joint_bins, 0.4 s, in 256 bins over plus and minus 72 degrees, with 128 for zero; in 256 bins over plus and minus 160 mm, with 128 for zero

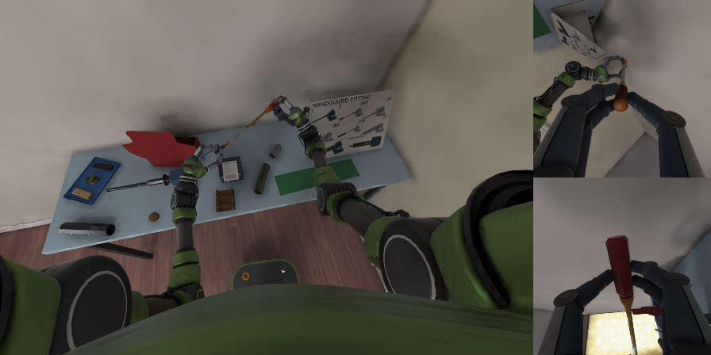R joints 6 28 46 143 -69 46, 785 -137 337, 78 62 -3, -2 -3 -100, 19, tips 0 -18 144, 12 17 146, -12 18 146. L joints 8 -9 94 138 -34 113, 582 126 319, 61 -79 3, 67 54 51, 6, tips 0 14 145, 12 -12 147, -12 -7 147. Torso joints 835. Base. Camera 98 -8 961, 47 -6 -88, -12 -99 0

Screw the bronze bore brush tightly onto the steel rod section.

128 128 128 128 128 128 8 128 128 128 128 128 128 128 128 128 134 141 107 121 66 66 0 128 120 123 128 136 124 128 134 125 128 128 128 128
